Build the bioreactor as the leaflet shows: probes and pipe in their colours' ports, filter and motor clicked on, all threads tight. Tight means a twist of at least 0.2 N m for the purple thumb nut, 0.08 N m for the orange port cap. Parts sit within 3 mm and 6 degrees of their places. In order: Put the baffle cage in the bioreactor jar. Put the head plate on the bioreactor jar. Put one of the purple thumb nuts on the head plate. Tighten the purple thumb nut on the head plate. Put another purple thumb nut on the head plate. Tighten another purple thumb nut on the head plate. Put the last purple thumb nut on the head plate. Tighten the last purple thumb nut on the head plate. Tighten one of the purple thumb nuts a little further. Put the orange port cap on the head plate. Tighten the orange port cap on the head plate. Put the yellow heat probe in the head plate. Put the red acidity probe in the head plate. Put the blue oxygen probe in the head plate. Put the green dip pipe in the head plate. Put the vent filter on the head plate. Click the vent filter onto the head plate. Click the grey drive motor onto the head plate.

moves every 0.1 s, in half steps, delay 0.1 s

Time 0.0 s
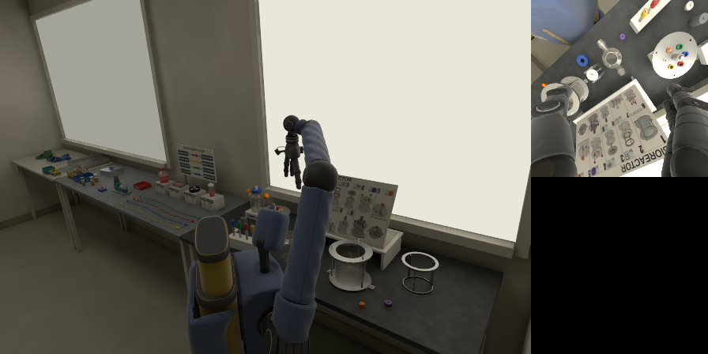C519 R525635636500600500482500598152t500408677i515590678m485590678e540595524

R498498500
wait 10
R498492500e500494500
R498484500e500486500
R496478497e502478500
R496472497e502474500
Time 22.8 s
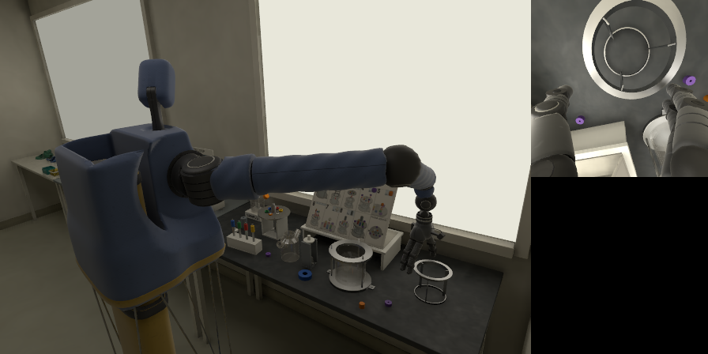C519 R647704559500600500416500446152t500409677i515589678m485589678e585573480

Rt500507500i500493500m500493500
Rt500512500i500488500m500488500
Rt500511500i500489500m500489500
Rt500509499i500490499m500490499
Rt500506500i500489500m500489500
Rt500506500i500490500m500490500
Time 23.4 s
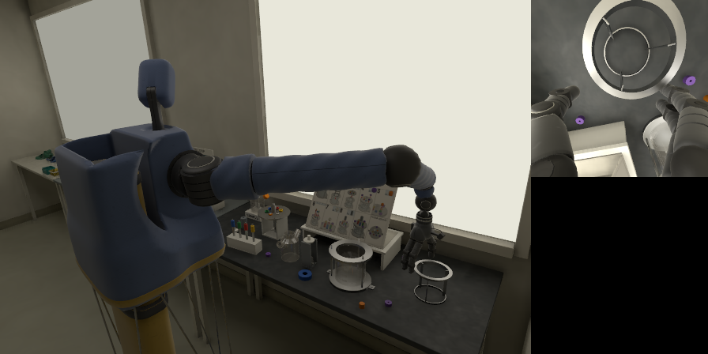C519 R647704559500600500416500446132t500422677i515576678m485576678e585573480

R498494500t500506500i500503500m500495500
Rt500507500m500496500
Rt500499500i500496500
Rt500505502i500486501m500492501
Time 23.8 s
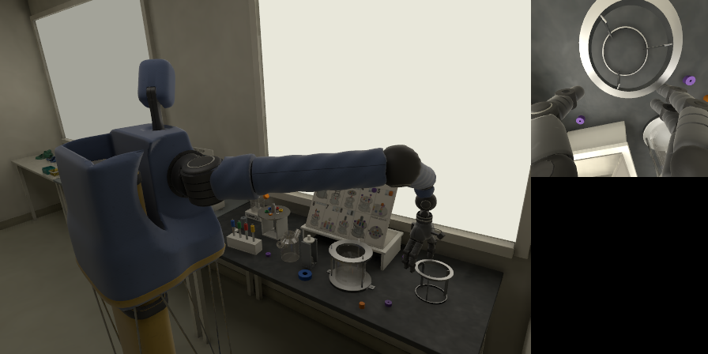C519 R648704559500600500416500446118t500430677i515574678m485567678e585573480

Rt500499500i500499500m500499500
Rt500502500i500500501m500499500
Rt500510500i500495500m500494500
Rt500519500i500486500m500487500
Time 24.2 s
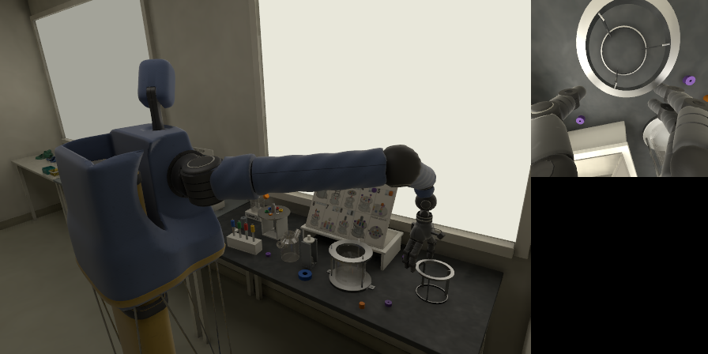C519 R648704559500600500416500446113t500431678i515569679m485563679e585573480

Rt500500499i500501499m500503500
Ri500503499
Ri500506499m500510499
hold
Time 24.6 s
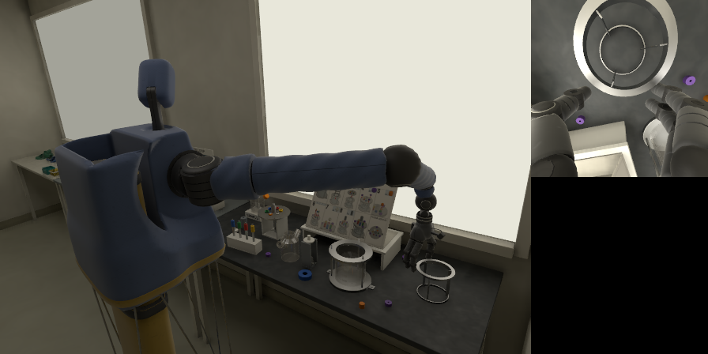C519 R648704559500600500416500446103t500437677i515564679m485561679e585573480

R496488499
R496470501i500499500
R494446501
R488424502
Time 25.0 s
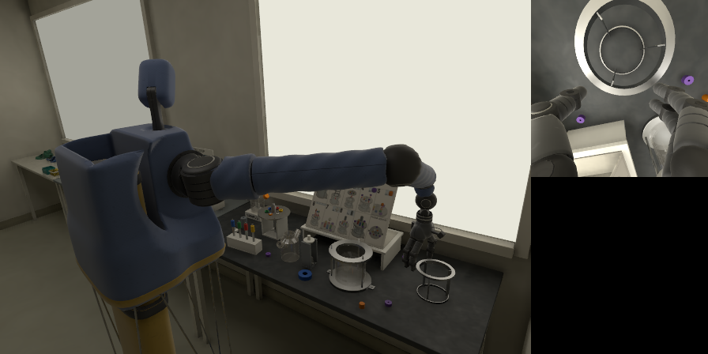C519 R647702559500600500416500446110t500433677i515566678m485565678e585572479

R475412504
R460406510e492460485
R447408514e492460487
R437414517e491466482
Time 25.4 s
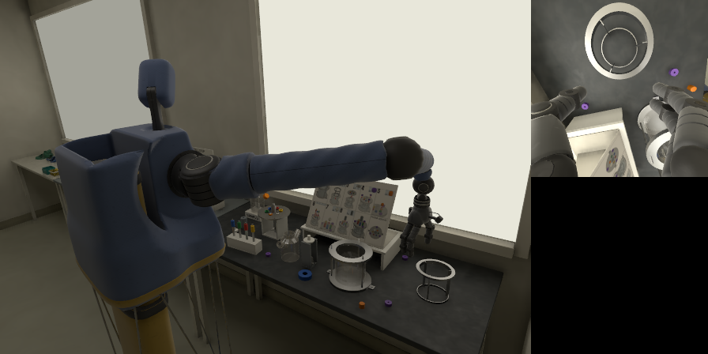C519 R643684560501600500416501446110t500433677i515565678m485566678e583564474

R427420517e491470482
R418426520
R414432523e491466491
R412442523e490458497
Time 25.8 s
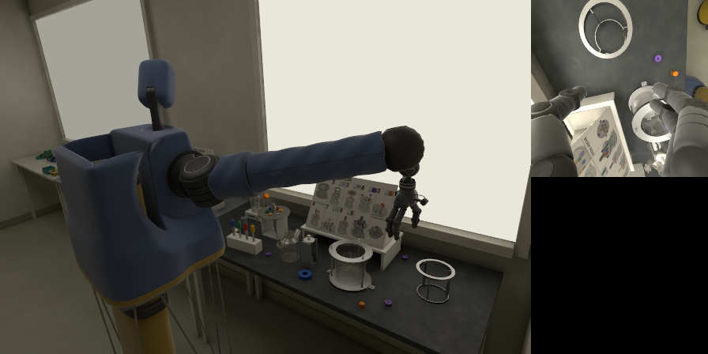C519 R628667564501600500416501446110t500433677i515565678m485566678e581556468

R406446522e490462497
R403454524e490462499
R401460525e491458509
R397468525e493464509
